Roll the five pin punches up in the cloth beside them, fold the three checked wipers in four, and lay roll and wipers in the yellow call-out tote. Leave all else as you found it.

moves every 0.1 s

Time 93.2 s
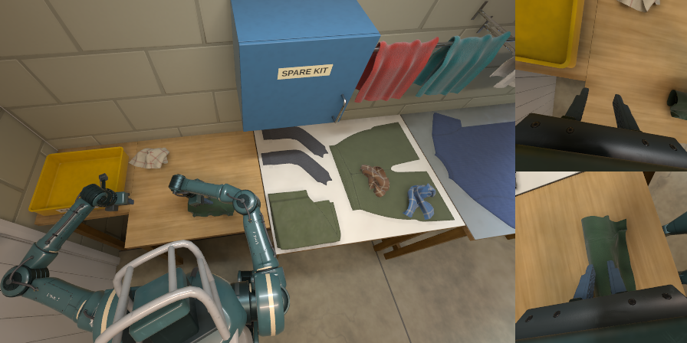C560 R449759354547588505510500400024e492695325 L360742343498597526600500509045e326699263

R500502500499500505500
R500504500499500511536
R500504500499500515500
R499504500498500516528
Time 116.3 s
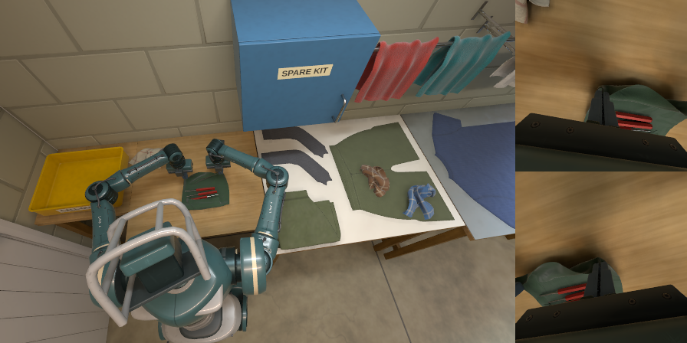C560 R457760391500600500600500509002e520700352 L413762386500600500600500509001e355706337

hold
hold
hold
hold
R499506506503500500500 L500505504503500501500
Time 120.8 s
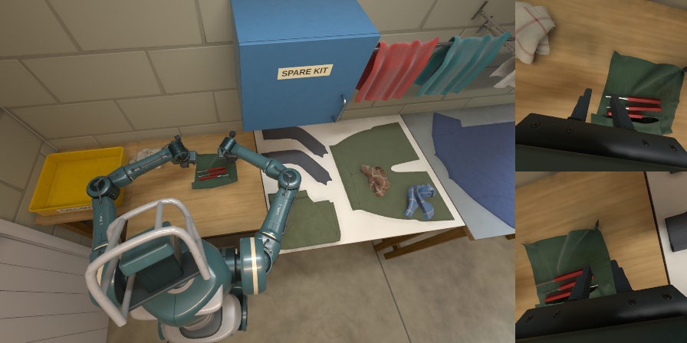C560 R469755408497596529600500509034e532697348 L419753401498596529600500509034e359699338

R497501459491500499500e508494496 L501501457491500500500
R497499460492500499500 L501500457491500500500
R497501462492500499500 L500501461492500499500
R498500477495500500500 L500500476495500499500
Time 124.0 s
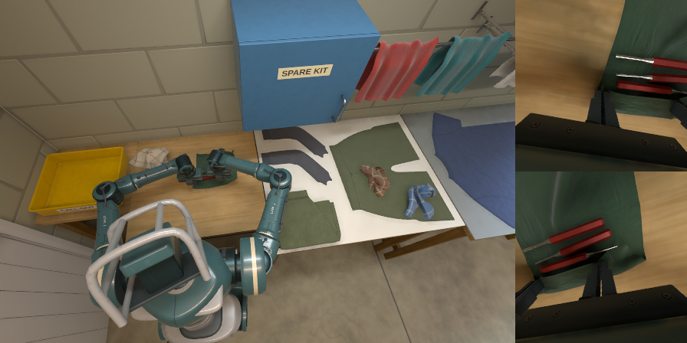C560 R457768386500600505600500509005e524702351 L424770380500600506600499509002e359709338

L501505500
hold
hold
hold
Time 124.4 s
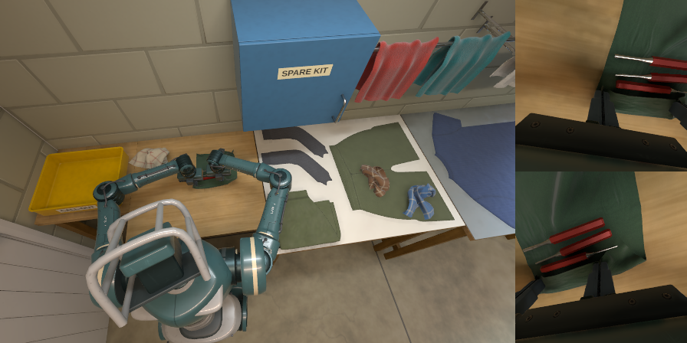C560 R457768386500600505600500509002e524702351 L425770380500600506600499509002e360709338

R502493497502500500500 L500495498502500501500e497493499
R502484493504500501500 L500485494504500501500e495486499
R502479487507500501500 L501480489506500501500e491487497
R502482480508500501500 L501483484508500501500
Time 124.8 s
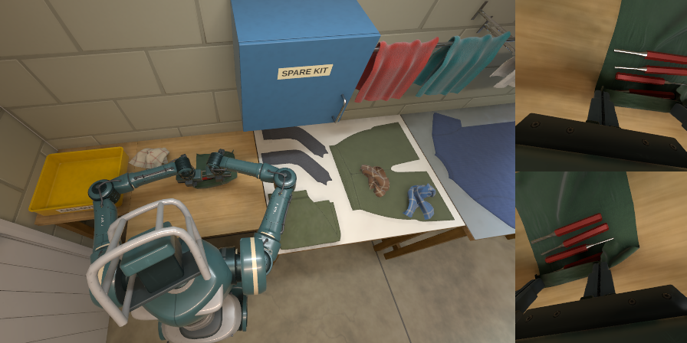C560 R457762381499599513600500509002e528699349 L425764377499599513600500509002e358705338

R503489475510500501500 L502489480510500501500
R503498473510500501500 L502497477511500501500
R503507474510500501500 L502506478511500502500
R502515476511500501500 L501513480511499502500
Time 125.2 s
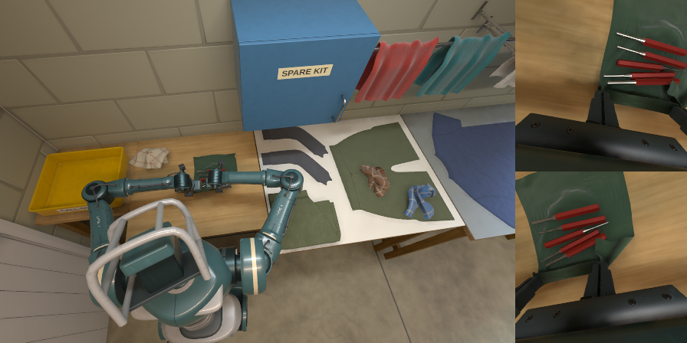C560 R459762370497596529600500509002e534697347 L426764367497596529600500509002e354704336

R502521479511500501500 L501517483511500501500
R502521485510500501500 L501517487510500501500
R501514491506500501500 L501511493506500501500
L501503498502500500500
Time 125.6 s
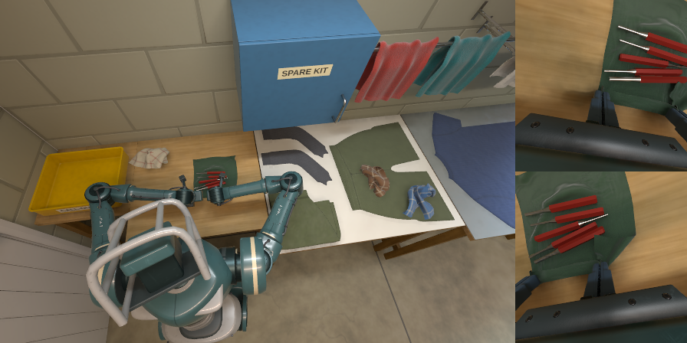C560 R459769365496591541600500509002e534702347 L426770363496591540600500509002e354707336

hold
hold
hold
hold
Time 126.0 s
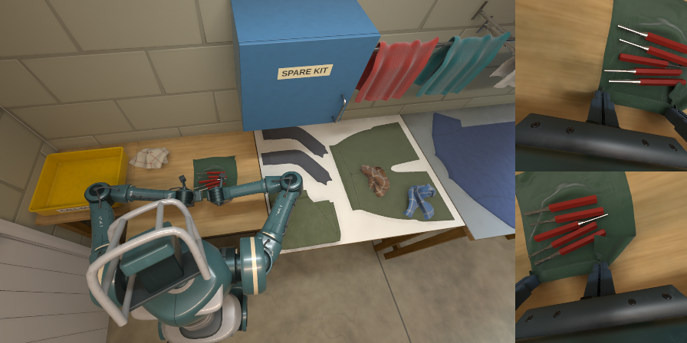C560 R459769365496591540600500509002e534702347 L426770363497591540600500509002e353708336

R501501500500500500511 L499501499500500500511
R502501499500500500524 L498501499500500500524
R503501499 L498501499
R504500498500500500515 L498500498499500500512
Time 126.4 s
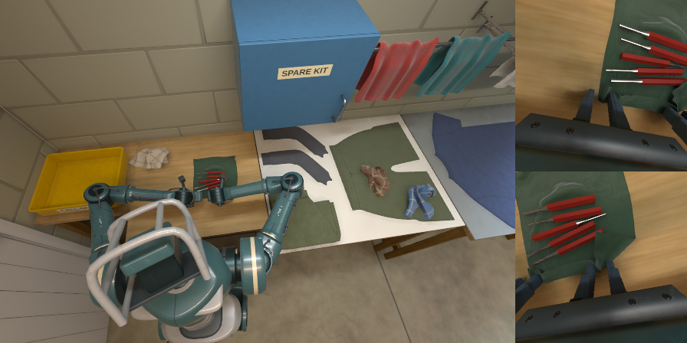C560 R460769364496591540600500509027e535702346 L425770362497591540600500509028e353708335

R506500493496500499500 L498500493496500500500
R507500487492500499500 L498499487492500499500e496496498
R508500485490500499500 L499499485490500499500
R510499485490501499504 L497497486490500499503
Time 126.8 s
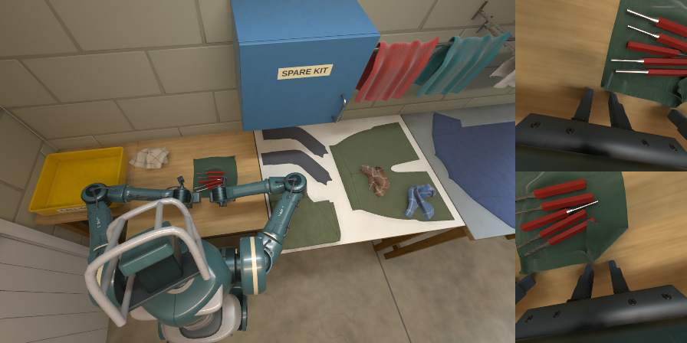C560 R463769359497596529600500509032e538701345 L425769357498596529600500509031e352707335

R516493489492505501500 L486492487
R523484493495511502500 L474484489
R526480494497514502500 L469480490
R526480495497514503505 L469480490499500500503
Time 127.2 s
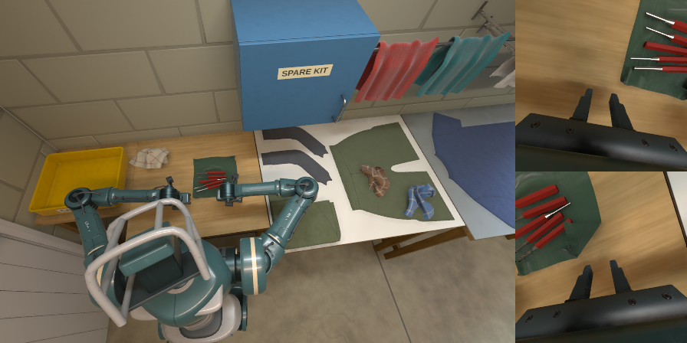C560 R473762355498597523600503493037e547698339 L414762352498596526600499509034e342704329

R527481495497514503500 L470481490
R527481495497514502500 L469480491
R526481495496514502500 L469480490e473487471
R524482496497513503500 L472483491
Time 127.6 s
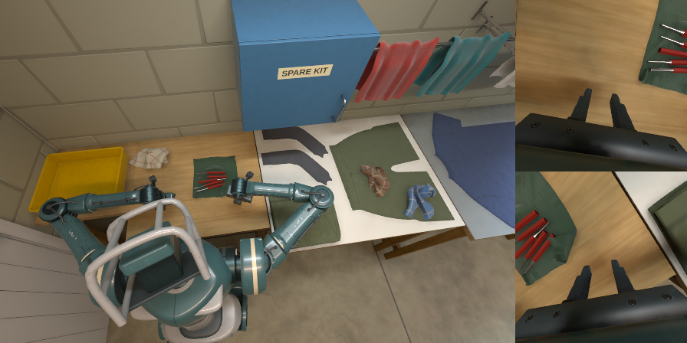C560 R483755353498598519596507474038e558696330 L401755349498597526600499509034e329699317

R515489497498508501500e513494486 L483490494
R505496499499503500503 L494496498
hold
hold
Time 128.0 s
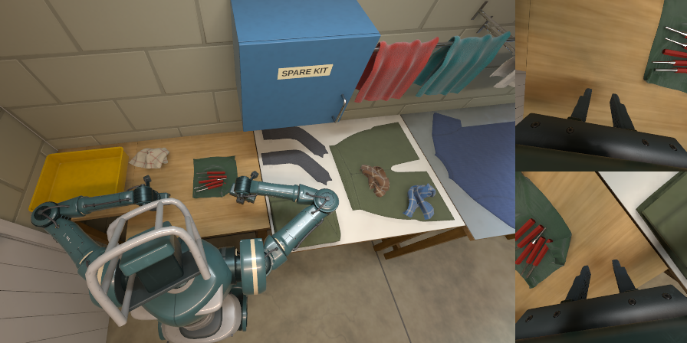C560 R487752352498599517594507467041e561694326 L397752347498597526600500509034e325698312

hold
hold
R489502507499506500500
R479503514498513501495
R474503517498516501500
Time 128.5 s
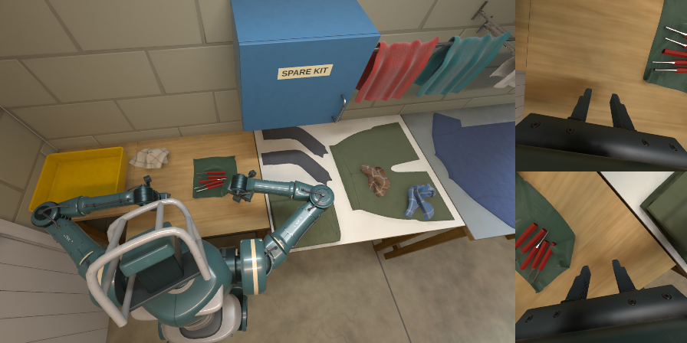C560 R483753356500599516590507458037e556694331 L397752347498597526600500509034e326698313

R474503516498516502497
R474503515498515502500
R474503516498515502500
R474502516498516501500
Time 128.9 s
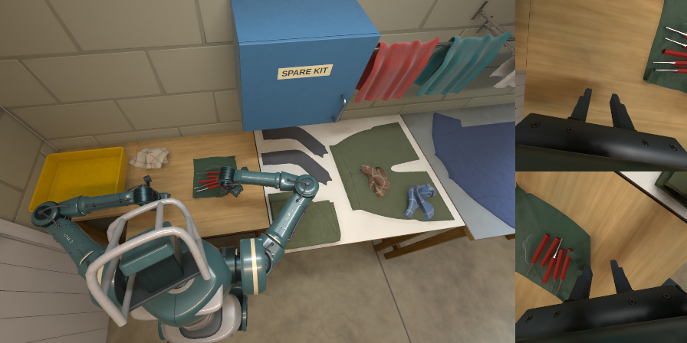C560 R471754363501599512578507437034e544694341 L397752347498597526600500509034e326698313

R475503516497515501496
R474503516497515502500e472500514
R474503515498516502500e473499512
R474503516499516501500
